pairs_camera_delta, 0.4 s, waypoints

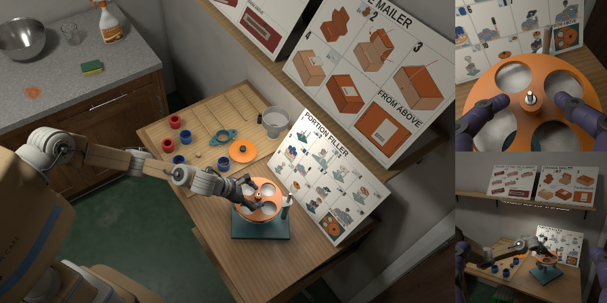R -380 244 666, 61 -61 51, 79 50 -36, 126, tips 0 -74 146, 0 74 147. L 100 147 1236, 72 23 65, 25 79 -55, 48, tips 0 33 146, 0 -31 147. Base. Camera 1289, 0 -57 -82

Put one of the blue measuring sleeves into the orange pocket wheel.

R: position x=+0 y=+0 z=+0 rotation rx=+0.0 ry=+0.1 rz=-0.1 | L: position x=-38 y=-28 z=-7 rotation rx=+0.0 ry=-2.1 rz=-1.2 grip=+18 thumb thumb_x=+0 thumb_y=+8 thumb_z=+0 index index_x=+0 index_y=-10 index_z=+0
